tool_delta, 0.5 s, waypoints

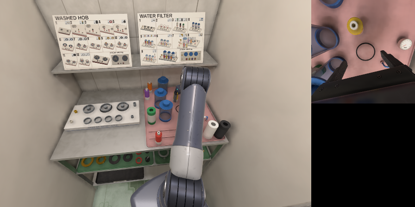R 194 626 690, -2 100 3, 93 1 37, 104. Base. Camera 738, 0 70 71, 100 0 0

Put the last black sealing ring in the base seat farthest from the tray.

R485508550499496498500 B500500500
